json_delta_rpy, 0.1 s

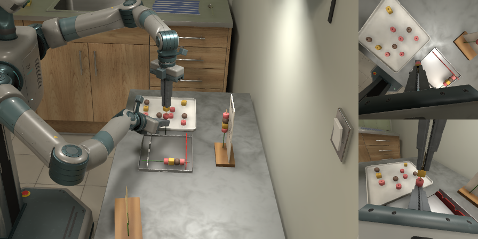R 638 -29 61, 54 72 -43, 80 -60 0, 2. L 639 -27 148, 0 -1 -100, 80 -60 0, 6. Base. Camera 695 -1573 1005, 0 86 -51, 100 2 3

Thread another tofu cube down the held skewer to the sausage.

{"right": {"grip": 0.00}, "left": {"grip": 0.06}}
